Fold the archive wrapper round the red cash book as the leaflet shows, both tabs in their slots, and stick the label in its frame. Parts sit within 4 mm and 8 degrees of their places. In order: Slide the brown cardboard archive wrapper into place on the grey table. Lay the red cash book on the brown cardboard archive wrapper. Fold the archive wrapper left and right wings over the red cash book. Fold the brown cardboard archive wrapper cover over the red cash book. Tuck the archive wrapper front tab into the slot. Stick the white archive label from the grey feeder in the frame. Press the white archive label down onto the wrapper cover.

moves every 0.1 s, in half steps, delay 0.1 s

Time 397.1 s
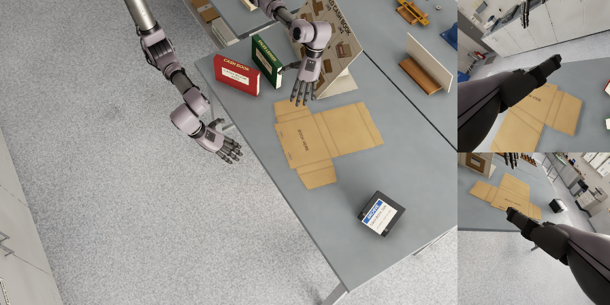C562 R468848438484599503597516482068t602565562i530643597m505653602r480645597l455624583e424801513 L556848510506598516535483592068t603435562i530357597m505347602r480355597l456378585e517804587

hold
hold
hold
B500500501
B503497509
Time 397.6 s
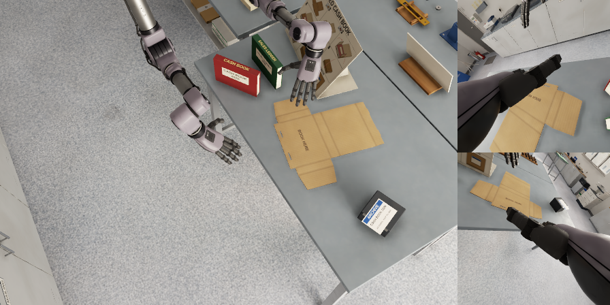C562 R468848438483598503597517482068t602565562i530643597m505653602r480645597l455624583e424800513 L556848510506598516535483592068t603435562i530357597m505347602r480355597l456378585e517804587

B507492524
B512487539
B516482553
B519479562
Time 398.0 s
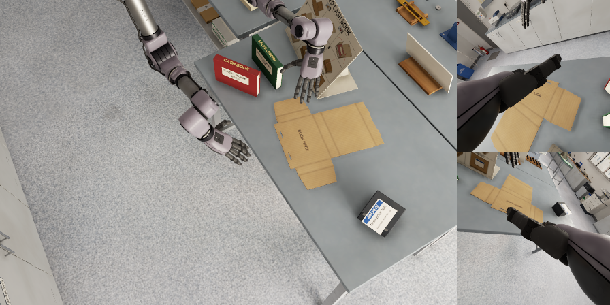C562 R477848435483598502598517490068t602565562i530643597m505653602r480645597l455624583e427800507 L559848514505598517527483595068t603435562i530357597m505347602r480355597l456378585e514804587

B522478569
B523477571
B522478568
B520479564
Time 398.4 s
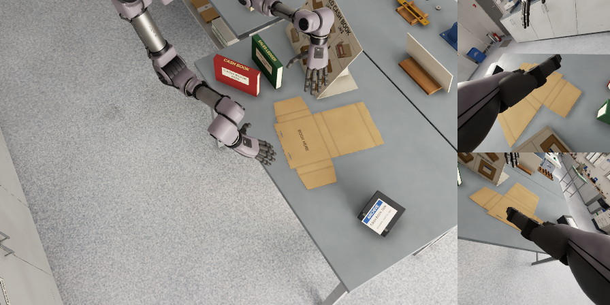C562 R501848431483598498598517511068t602565562i530643597m505653602r480645597l455624583e436800491 L565848525501599517507483598068t603435562i530357597m505347602r480355597l456378585e506804587

B517482555
B513486543
B508492527
B503497512
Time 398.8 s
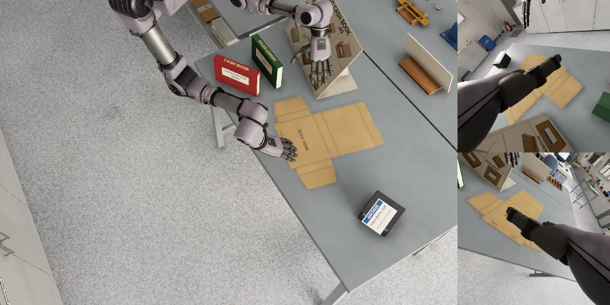C562 R518848430483598496595518525068t602565562i530643597m505653602r480645597l455624583e446800480 L568848533498599517492483598068t603435562i530357597m505347602r480355597l456378585e499804586

hold
hold
hold
hold
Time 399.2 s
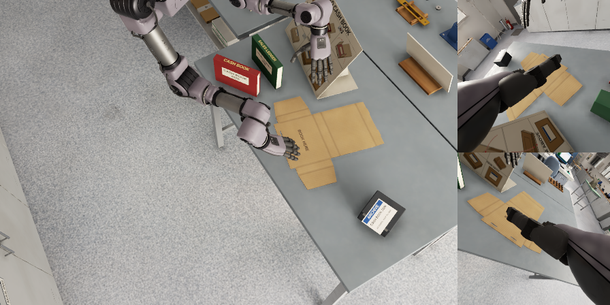C562 R519848431483598496595517526068t602565562i530643597m505653602r480645597l455624583e448800479 L568848534498598517491483598068t603435562i530357597m505347602r480355597l456378585e498804586

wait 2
R500508500e500508500 L500508500e500508500
R500524500e500524500 L500524500e500524500
R500540500e500538500 L500540500e500538500
R500548500e500542500 L500548500e500542500
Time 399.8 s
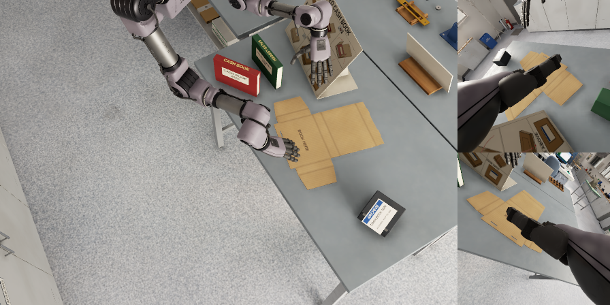C562 R519851431483598496595517527068t602565562i530643597m505653602r480645597l455624583e447803479 L568851534498598517491483598068t603435562i530357597m505347602r480355597l456378585e498806586

R500550500e500542500 L500550500e498542499
R500546500e500542500 L500546500e498542501
R500544500e500544500 L500544500e500544500
R500538500e500542500 L500538500e500542500
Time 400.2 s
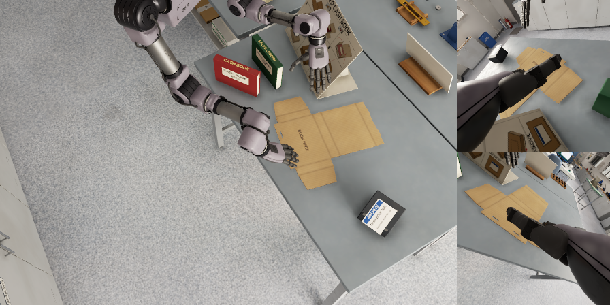C562 R519862431483598496595517527068t602565562i530643597m505653602r480645597l455624583e447812479 L568862534498598517491483598068t603435562i530357597m505347602r480355597l456378585e498815586

R500528500e500540500 L500528500e501540502
R500516500e500528500 L500516500e501526502
hold
hold
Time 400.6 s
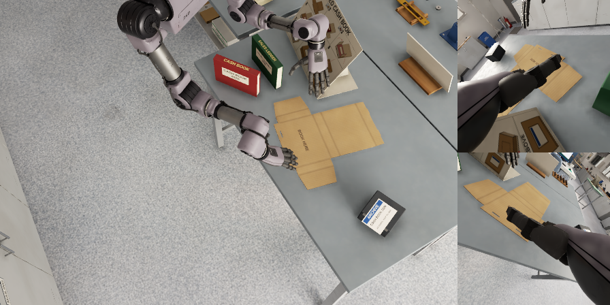C562 R519867431483599496595517526068t602565562i530643597m505653602r480645597l455624583e447820479 L568867534498598517491483598068t603435562i530357597m505347602r480355597l456378585e498823586

hold
hold
R500542500 L500542500
R500584500 L500584500
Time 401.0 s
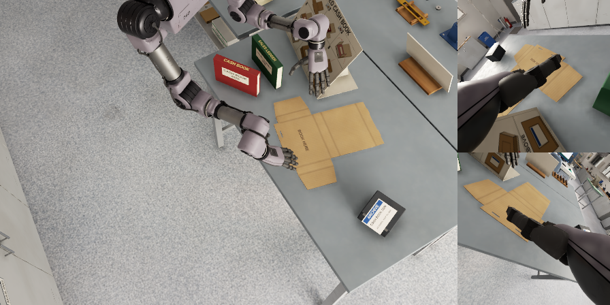C562 R520868431484599495595517526068t602565562i530643597m505653602r480645597l455624583e448820479 L568868534498599517491483598068t603435562i530357597m505347602r480355597l456378585e498823586

R497602503 L497602503
R499598502 L498598501
R500576500 L500574500
R500552500 L500550500
